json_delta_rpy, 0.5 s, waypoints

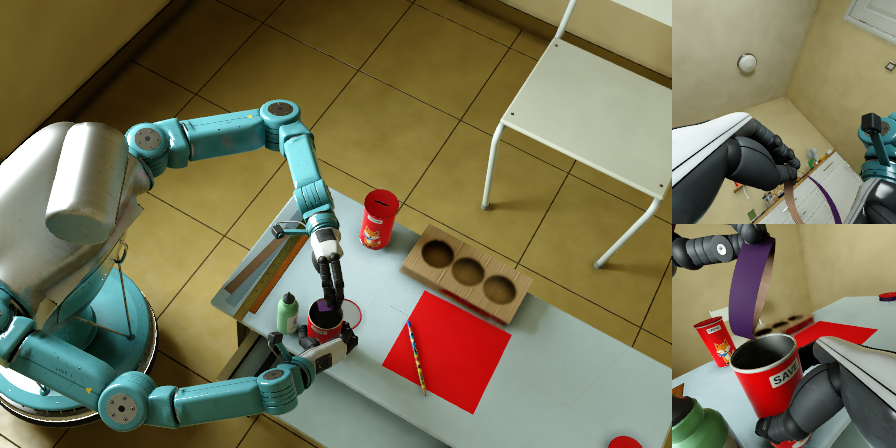R 693 137 67, -48 67 -57, 81 59 0, 64, tips 15 8 124, 21 87 125, 4 87 125. L 708 128 228, 61 -61 -51, -36 36 -86, 0, tips 15 -44 124, 24 -50 125, 5 -49 124. Camera 1012 -573 1669, -22 49 -84, 86 51 7

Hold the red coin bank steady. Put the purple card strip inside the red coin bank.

{"right": {"position": {"x": 0.0, "y": 0.3, "z": 0.0}, "grip": 0.51, "thumb": {"thumb_x": -0.1, "thumb_y": 9.7, "thumb_z": 0.2}, "index": {"index_x": 0.1, "index_y": -5.0, "index_z": 1.0}, "middle": {"middle_x": 0.1, "middle_y": -4.6, "middle_z": -0.3}}, "left": {"position": {"x": -11.3, "y": 10.0, "z": -51.7}, "rotation": {"roll": -0.5, "pitch": -0.3, "yaw": 0.0}, "thumb": {"thumb_x": 3.0, "thumb_y": -22.1, "thumb_z": -10.2}, "index": {"index_x": -4.8, "index_y": 13.4, "index_z": -6.3}, "middle": {"middle_x": -0.5, "middle_y": 6.6, "middle_z": -2.9}}}
